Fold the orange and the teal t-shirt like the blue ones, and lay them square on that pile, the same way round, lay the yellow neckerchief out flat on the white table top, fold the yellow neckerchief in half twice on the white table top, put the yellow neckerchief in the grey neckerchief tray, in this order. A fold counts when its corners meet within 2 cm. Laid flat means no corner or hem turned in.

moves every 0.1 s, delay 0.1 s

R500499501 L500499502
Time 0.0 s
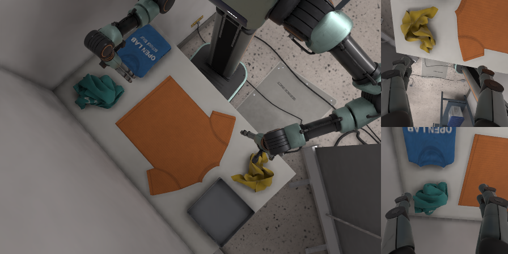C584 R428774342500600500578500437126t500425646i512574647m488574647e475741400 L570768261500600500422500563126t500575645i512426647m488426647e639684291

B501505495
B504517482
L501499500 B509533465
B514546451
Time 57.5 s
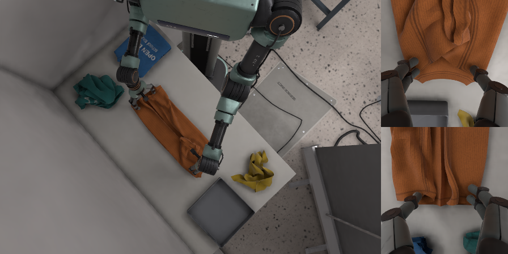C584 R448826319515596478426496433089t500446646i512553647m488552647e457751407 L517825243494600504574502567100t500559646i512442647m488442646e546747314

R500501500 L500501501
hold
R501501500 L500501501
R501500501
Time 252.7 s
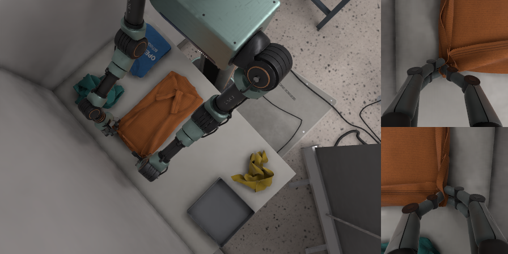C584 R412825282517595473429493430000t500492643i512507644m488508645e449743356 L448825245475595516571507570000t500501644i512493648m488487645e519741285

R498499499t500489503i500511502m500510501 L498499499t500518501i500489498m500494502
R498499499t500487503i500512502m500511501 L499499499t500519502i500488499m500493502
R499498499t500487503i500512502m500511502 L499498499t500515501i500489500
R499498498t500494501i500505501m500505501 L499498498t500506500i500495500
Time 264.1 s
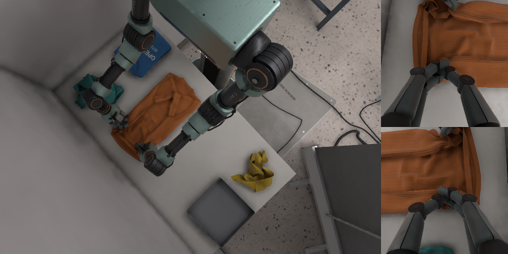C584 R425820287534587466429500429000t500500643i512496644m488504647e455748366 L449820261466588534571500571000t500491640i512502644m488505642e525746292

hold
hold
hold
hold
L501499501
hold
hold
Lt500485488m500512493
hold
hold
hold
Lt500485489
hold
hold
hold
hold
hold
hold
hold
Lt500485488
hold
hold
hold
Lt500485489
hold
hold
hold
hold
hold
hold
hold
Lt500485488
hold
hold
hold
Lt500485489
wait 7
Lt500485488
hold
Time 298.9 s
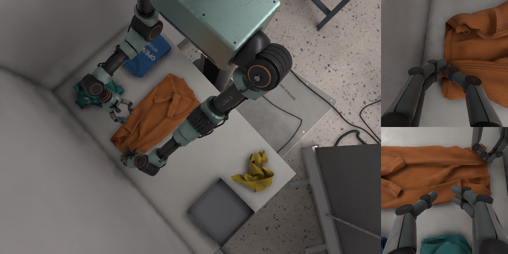C584 R430809296539584461429500429026t500478646i512521647m488521647e462752377 L427825251443580518567533567000t500504646i512496647m488496646e515738283

hold
hold
L501498501
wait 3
Rt500501500i500499500m500499500 Lt500475483i500521488m500519489
Lt500491492i500507494m500506495
Lt500510499i500491499m500490500
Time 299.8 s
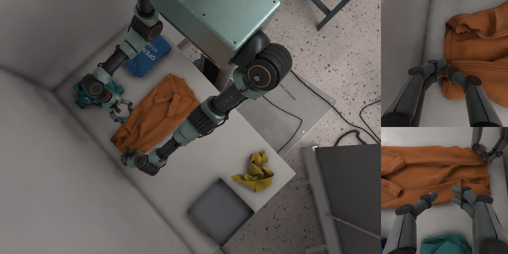C584 R430809296539584461429500429026t500478646i512521647m488521647e462752377 L427825251443580518567533567000t500504645i512496647m488496646e515739283

Lt500517500i500485499m500484500
Lt500519502i500483501m500482502
Lt500513501i500488501m500488501
Lt500504501i500495501m500496501
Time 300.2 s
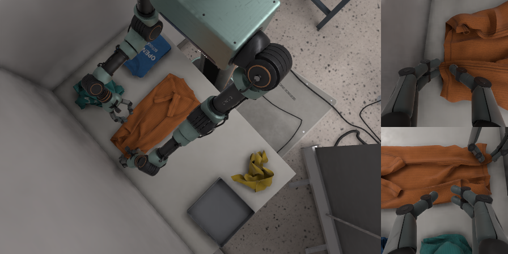C584 R430809296539584461429500429024t500479646i512520647m488520646e462752377 L427825251443580518567533567021t500520645i512482646m488481646e515738283

hold
Li500501500m500501500
Lt500499500
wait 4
R501499501 L502497500
R502500502 L503494499
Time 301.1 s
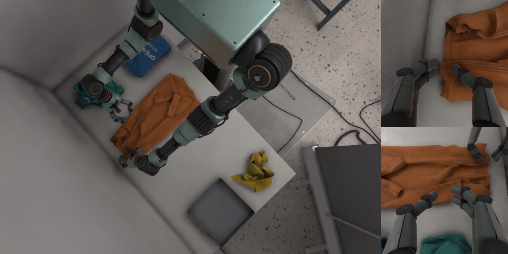C584 R430809296539584461429500429024t500479646i512520647m488520646e462752377 L427825251443580518567533567025t500521646i512480647m488480647e515739283

R505500505 L505489498
R508500508 L507482496
R512500512 L513477499501501499500
R516501516499500499500 L519474504503501498500
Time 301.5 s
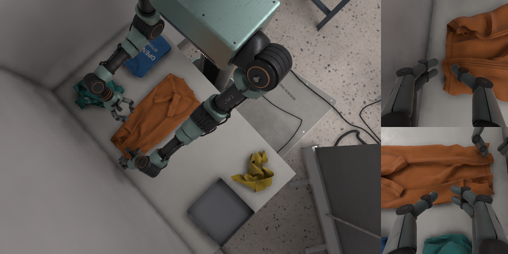C584 R432809299539584461429500429024t500479646i512520647m488520646e463752379 L429819249443580518567533567025t500521646i512480647m488480647e518741286

R517502517 L525475511505500497500
R514501515 L529481518506500496500
R512501512 L531487522506501496500
R510501510 L531491524506501496500
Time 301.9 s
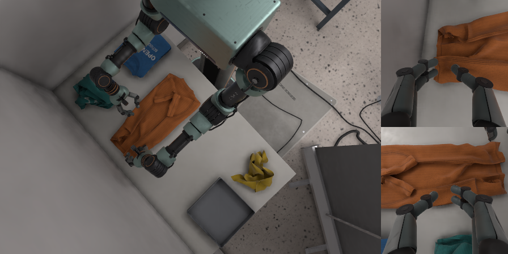C584 R438810305539583460429500429024t500479646i512520647m488520646e469753385 L440811254447581523568525569025t500521646i512480647m488480647e527747293

R510501510 L531492526506500497500
R510500509499500499500 L531494526506500497500
R511501511 L531495526506501497500
R510501511 L531496526506501497500
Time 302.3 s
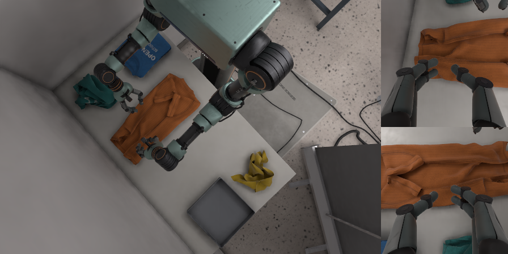C584 R442810309540582460429500429024t500479646i512520647m488520646e473753389 L453808265451582530569516570025t500521646i512480647m488480647e536751302

R511501512 L531498527506501497500
R513501513499500500500 L530500527505500498500
R514501514 L531501528504500499500
R515501515499500499500 L531502528504500499500
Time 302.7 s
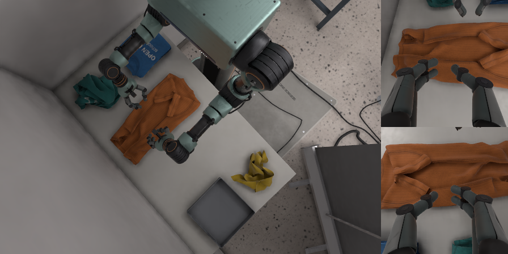C584 R447811313540582459429500429024t500479646i512520647m488520646e477753393 L465807276453581536570509571025t500521646i512480647m488480647e546753311

R515501515 L530503529505501499500
R514501515 L529506529505501499500
R513502514 L526507526505500499500
R511501511 L521507521504500499500
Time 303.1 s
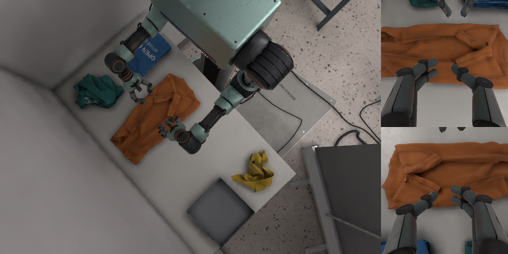C584 R452812319541581459429500429024t500479646i512520647m488520646e482751399 L477809288455579541571503571025t500521646i512480647m488480647e556752320

R509501509500500499500 L515506516
R506500506 L510505510
L505502506501500500500
hold
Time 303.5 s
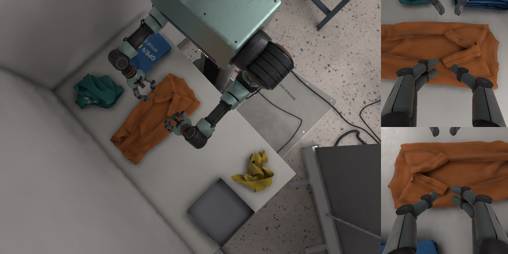C584 R455812323541581459429500429024t500479646i512520647m488520646e485750403 L483812293455578544571501571025t500521646i512480647m488480647e562751324

R501499500 L501500501
hold
hold
hold
hold
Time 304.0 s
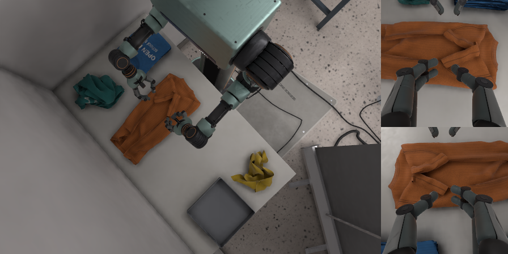C584 R456812323541581459429500429024t500479646i512520647m488520646e486750403 L483812294455578544571500571025t500521646i512480647m488480647e562751325

R500500501 L500500500
hold
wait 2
R501501500499500501500 L500501501
R502503499498501501500 L499503502499498501500
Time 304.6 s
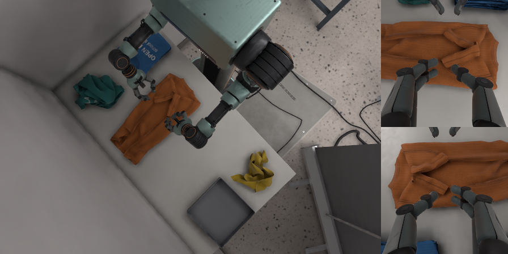C584 R455812323541581459429500429024t500479646i512520647m488520646e486750403 L483812294455578544571500571025t500521646i512480647m488480647e562751324

R504508499497504502500 L498507504498496503500
R505511498497506503500 L498511506496495504500
R506513498497506504500 L498513506496494504500
R506513497496506504500 L498513506496494504500
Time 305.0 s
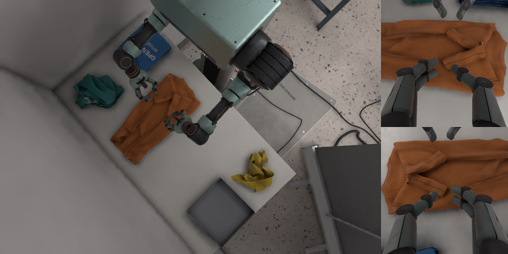C584 R457816322536581453425495434024t500479646i512520647m488520646e488749404 L482816295450578539567506574025t500521646i512480647m488480647e563750327

R506513498496506504500 L497512505496494504500
R505512497496506504500 L497512506496494504500
R505513497496506504500 L496513506496493504500
R505513498496506504500 L497513506496494504500
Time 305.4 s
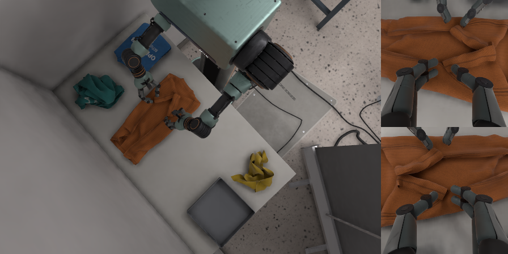C584 R459822320528580446421488441024t500479646i512520647m488520646e494748405 L480821297443576530559513579025t500521646i512480647m488480647e564749333

R504510499497505503500 L498509504496495503500
R503506499499503502500 L500505502
R501502499499502501500 L500502501499498501500
hold
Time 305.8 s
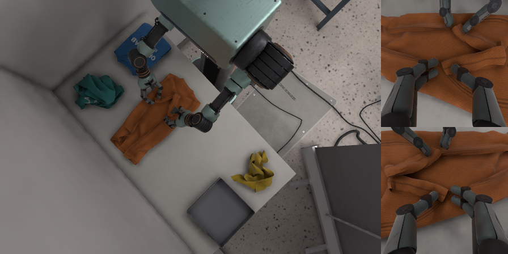C584 R460825319521579442418483446024t500479646i512520647m488520646e497746405 L479825298439575524554518582025t500521646i512480647m488480647e565747336

hold
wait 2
Rt500505500i500496500m500496500 L500500501t500495500i500505500m500504500
Ri500495500m500495500 L501500501t500494500m500505500
R501500501t500506500i500495500 L501500501i500505500m500505500
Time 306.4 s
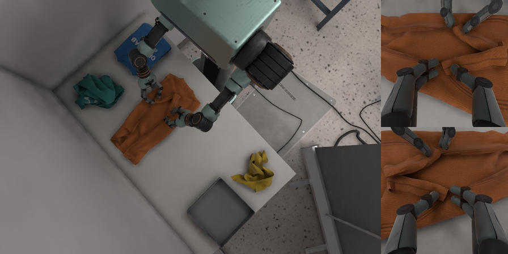C584 R460826319521578442417482446021t500481646i512518647m488519647e497746405 L479825298438575523553519583021t500519646i512482647m488481647e565747337

R502499501t500506500i500495500m500495500 L501499501t500494500i500506500m500505500
R502499501t500506500i500495500m500495500 L501499502t500494500i500505500m500505500
Rt500506500i500495500m500495500 Lt500494500i500505500m500505500
R501500501t500506500i500495500m500495500 Lt500494500i500506500m500505500
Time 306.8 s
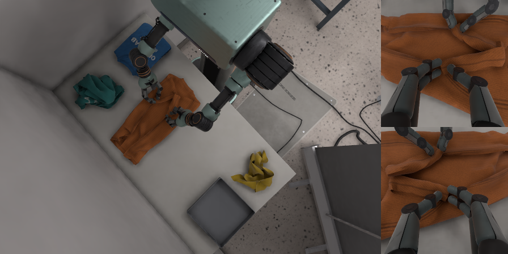C584 R460826320521578442417482446008t500488646i512513647m488514647e498746405 L479825299438575523553519583008t500512646i512488647m488487647e565747337

Rt500506500i500494500m500495500 L501500501t500494500i500506500m500505500
Rt500506500i500494500m500495500 Lt500494500i500506500m500505500
Rt500506500i500494500m500494500 Lt500494500i500506500m500506500
Rt500505500i500494500m500494500 Lt500495500i500506500m500506500
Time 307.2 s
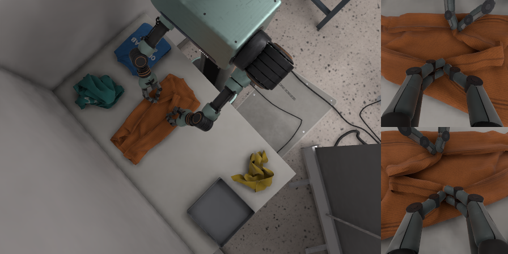C584 R460826320521578442417482446000t500494646i512507647m488509647e498746406 L480825299438575523553519583000t500506646i512494647m488492647e565747337

Ri500494499m500494499 Li500506499m500506499
Ri500495499m500492499 Li500503499m500503499
Rt500509496i500494497m500492497 Lt500485493i500511495m500512495
Rt500520489i500486493m500484492 Lt500475485i500518490m500520490
Rt500529481i500478488m500476487 Lt500469478i500524486m500527485
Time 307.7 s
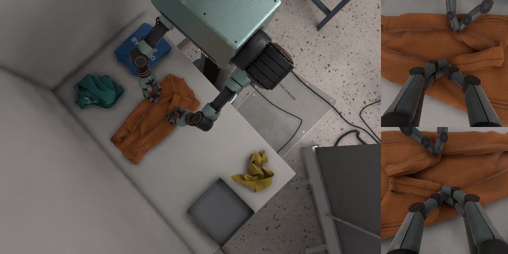C584 R460826320521578442417482446000t500495647i512503647m488507649e498746406 L480825299438575523553519583000t500505647i512497647m488493648e565747337

Rt500530479i500478487m500474485 Lm500526485
Lt500475482
Lt500480486i500519489m500513492
hold
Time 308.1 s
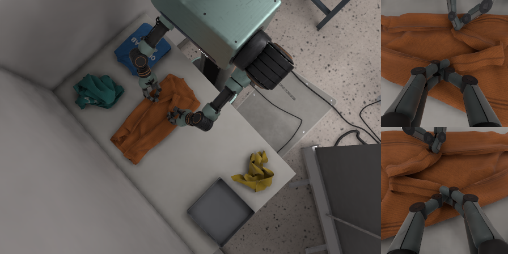C584 R460826320521578442417482446000t500499645i512499645m488506647e498746406 L480825299438575523553519583000t500494642i512502645m488505643e565747337

Rt500527481 Li500518489
Lt500482487m500514492
hold
hold
Lm500515491
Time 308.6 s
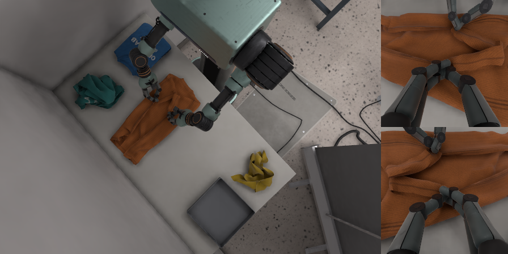C584 R460826320521578442417482446000t500500645i512499645m488506647e498746406 L480825299438575523553519583000t500492641i512503644m488504644e565747337

hold
hold
hold
hold
hold
hold
hold
hold
hold
hold
Lt500484487
hold
Lt500484488
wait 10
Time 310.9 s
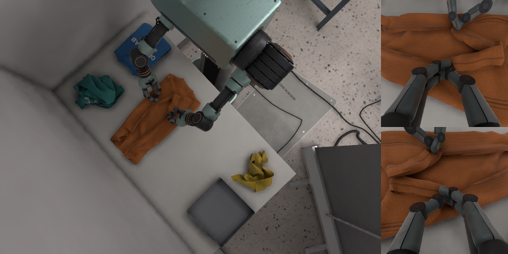C584 R460826320521578442417482446000t500501644i512498645m488506647e498746406 L480825299438575523553519583000t500492641i512504644m488504644e565747337

hold
hold
hold
hold
hold
hold
hold
hold
hold
hold
hold
hold
hold
hold
Rt500525483
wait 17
R501499500500499499500 L500498501501501500500
R501497500500498498500 L499497501502502500500
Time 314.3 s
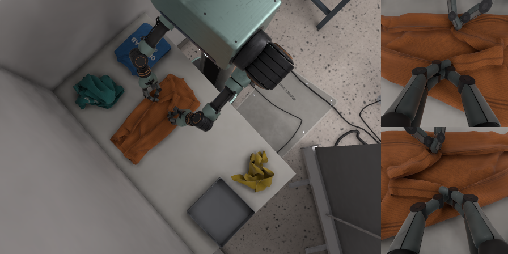C584 R460826320521578442417482446000t500502644i512497644m488506648e498746406 L480825299438575523553519582000t500492641i512504644m488504643e565747337

R501495498500497497500 L498496500504503500500
R501494497500496495500 L497494500506504501500
R501493495500494493500 L495493501508506501500
R502494493499492491500 L494494503510508501500
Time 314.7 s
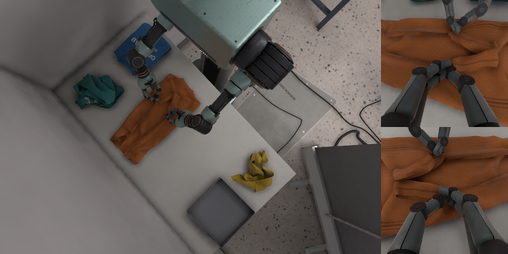C584 R461824319528577443419487442000t500502644i512497644m488506648e496747405 L479823300439573531557514581000t500492641i512504644m488504643e565748335

R504496491499491491500 L492497504510510501500
R505499491499491493500 L492499505508510502500
R505501492499492495500 L493501505506508502500
R505502494499494496500 L495501505504506502500
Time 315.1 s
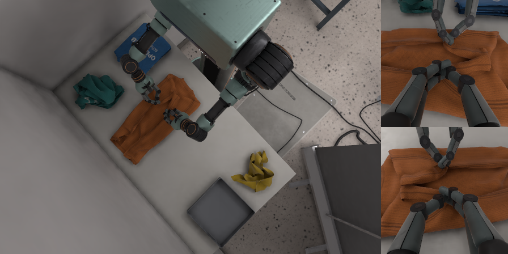C584 R463823316543573446426495433000t500502643i512497644m488506648e489750401 L475822302443567547567505574000t500492641i512504644m488504643e561751327

R504501496499496498500 L497501504503504501500
R502500498499498499500
L500500501
hold
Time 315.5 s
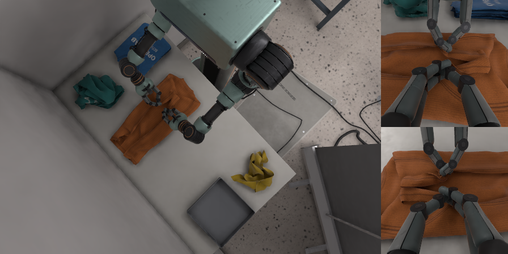C584 R464823314548571448429496429000t500502643i512497644m488507648e486751398 L474823303444564552570504571000t500492641i512504644m488504643e558752323

hold
hold
hold
hold
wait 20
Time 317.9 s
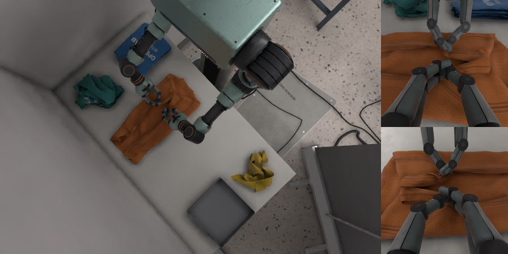C584 R464823314548571448429496430000t500503643i512497644m488507648e486751398 L474823303444564552570504571000t500492641i512504644m488504643e558752323

hold
hold
hold
hold
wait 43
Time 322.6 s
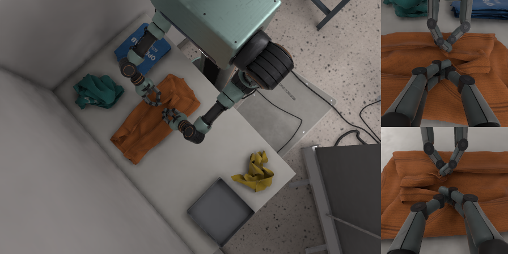C584 R464823314548571448429496429000t500503643i512497644m488507648e486751398 L474823303444564552570504571000t500492641i512504644m488504643e558752323

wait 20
Rt500522484
hold
Ri500483490
hold
hold
hold
hold
hold
hold
hold
L500499501500501501500
R500498501 L499498502501501501500
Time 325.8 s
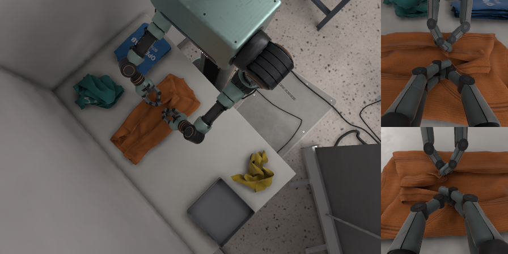C584 R464823314548571448429496429000t500503643i512497644m488507648e486751398 L474823303444564552570504571000t500492641i512504644m488504643e558752323

R498497503501500501500 L498497503501500501500
R497496504 L497496504502500502500
R496495506502500502500 L495495505503500503500
R494494507502500502500 L494495506503500503500
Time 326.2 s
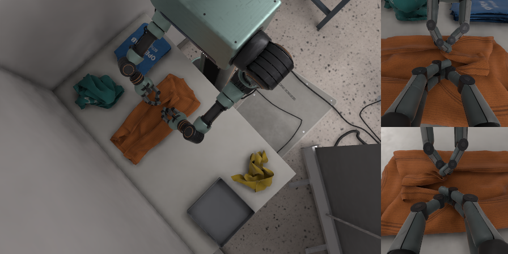C584 R463822315547572449429496429000t500503643i512497644m488507648e486751399 L473822304443562554571504570000t500492641i512504644m488504643e557752323

R493495508503500503500 L493495507503500503500
R493496508503500503500 L493497507504500504500
R493496508503500502500 L492499507504500504500
R492497508502500502500 L492501508504500504500
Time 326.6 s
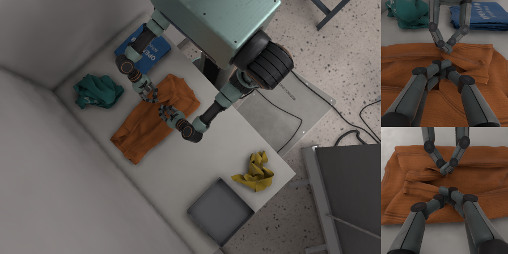C584 R460821318544575452429496429000t500503643i512497644m488507648e486751401 L470820307440556557571504571000t500492641i512505644m488504643e556752323

R493498508502500502500 L492503508503500503500
R494499508502500502500 L493504508503500503500
R495499507 L495504506502500503500
R496498505501500501500 L497504505502500502500
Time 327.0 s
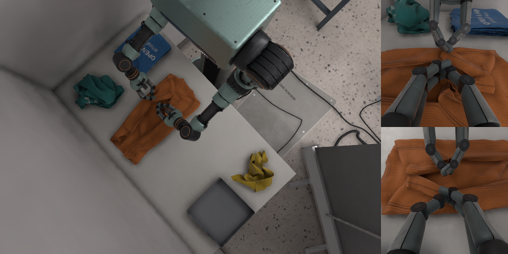C584 R457820321542578454429497429000t500503643i512497644m488507648e485751403 L466822310438551560570503571000t500492641i512504644m488504643e553752322

R498499503501500501500 L498503503
R499499502 L499502502501500501500
Lt500513504i500492503m500492503
Lt500514504i500491503
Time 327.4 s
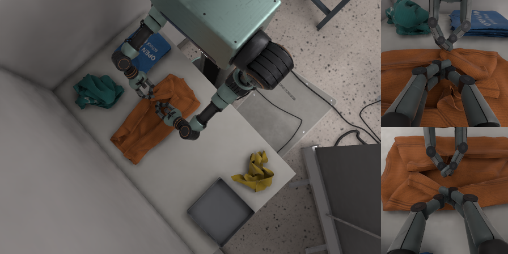C584 R456820322542579455429497429000t500503643i512497644m488507648e484751404 L465823311437548560570503571000t500492641i512504644m488504643e552752321

Lm500492503
hold
Lt500510504i500492503m500492503
Li500491503
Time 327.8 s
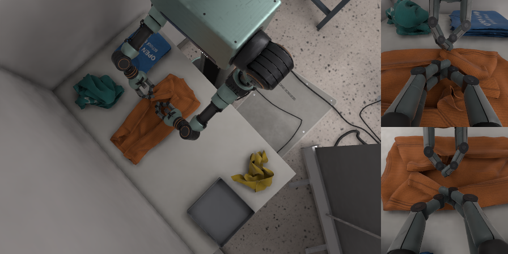C584 R456820323542579455429497429000t500503643i512497644m488507648e484751404 L465823311437548560570504571000t500496641i512503644m488503643e552752321

Lt500511504m500491504
Li500490504m500490504
Lt500510503
Lt500509503m500490504
Li500490505
Lt500508503i500490505m500490505
hold
Li500489505
Lt500509502m500489505
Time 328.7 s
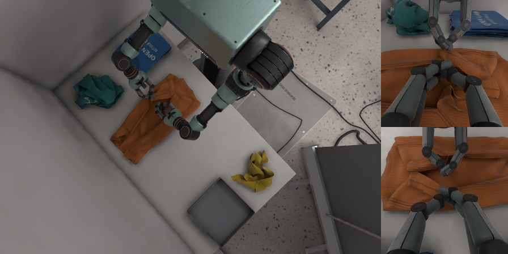C584 R456820322542579455429497429000t500503643i512497644m488507648e484751404 L465823311437548560570503571000t500498640i512505641m488505641e552752321

hold
L500499500
Lt500509503i500488506m500488506
hold
Lt500509503
hold
hold
Lt500510503
hold
hold
Lt500509503
hold
Lt500509503
hold
hold
hold
hold
hold
hold
hold
hold
hold
hold
hold
hold
Li500486507
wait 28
Lm500486507
hold
hold
hold
hold
hold
hold
hold
hold
hold
hold
hold
hold
hold
hold
hold
hold
hold
hold
L501498500t500511503i500484507m500484507
L502496500499500499500t500519504i500476508m500476508
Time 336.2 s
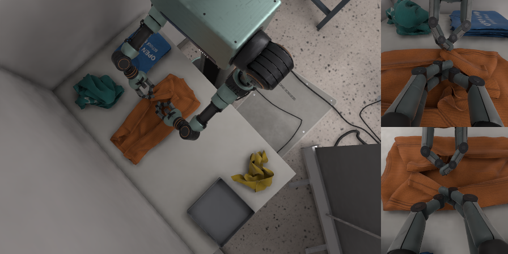C584 R456820322542579455429497429000t500504643i512497644m488507648e484751404 L465823311437548560570503571000t500501639i512507640m488507640e552752321

L504494499t500527504i500473508m500468508
L505491497498500499500t500529505i500466509m500470508
L507488495497500498500m500475506
L509486494497500497500t500509501i500486501m500489501
